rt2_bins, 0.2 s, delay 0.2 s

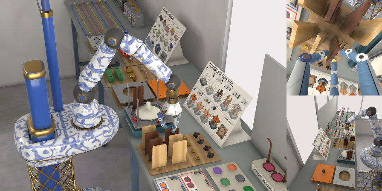R 428 -222 137, 0 0 -100, 0 100 0, 34, tips 0 -25 147, 22 13 146, -22 13 147. Base. Camera -224 -1748 1349, 27 80 -53, 95 -32 0

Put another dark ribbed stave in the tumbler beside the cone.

0 128 128 126 128 128 128 193 128 128 128 128 128 128 128 128 128 128 128 128
